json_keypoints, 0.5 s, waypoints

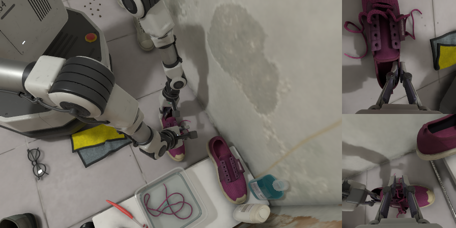R 659 -64 149, 39 62 -68, 55 -75 -36, 16. L 538 6 63, -11 -35 -93, -85 -45 27, 3. Camera 648 -360 947, -8 40 -91, 95 32 5
{"right": {"points": [612.0, -137.6, 231.4, 648.9, -50.1, 155.9, 668.7, -76.9, 143.0]}, "left": {"points": [551.1, 47.6, 175.1, 528.0, 0.6, 66.5, 547.9, 11.2, 60.2]}}

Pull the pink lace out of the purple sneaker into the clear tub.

{"right": {"points": [566.1, -173.8, 213.2, 604.0, -88.9, 135.2, 622.3, -116.6, 122.1]}, "left": {"points": [551.0, 47.7, 175.4, 529.6, 1.2, 66.3, 547.0, 10.4, 60.9]}}
